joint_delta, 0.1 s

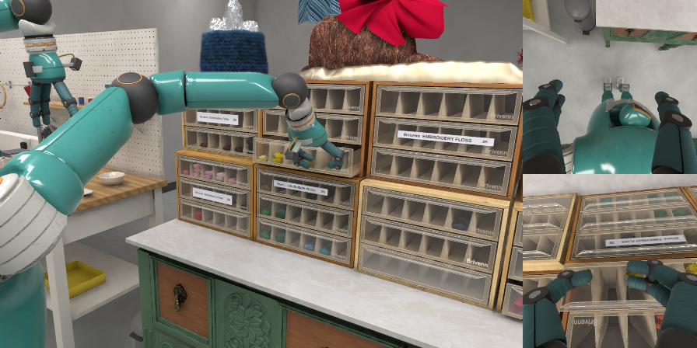R joints 133 8 121 76 95 66 32, 667 -367 1178, 64 -2 -77, 2 100 0, 43, tips 0 -31 129, 12 29 130, -12 29 130. L joints 155 63 -91 107 -42 95 -15, 299 89 1281, 13 0 -99, 0 -100 0, 126, tips 0 75 145, 12 -74 147, -12 -74 147. Torso joints 473. Camera -201 -775 1391, 81 54 -24, 56 -83 1

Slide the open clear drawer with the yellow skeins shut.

R476519495433496493541501t500501500i500500500m500501501 L500500500500500500500500
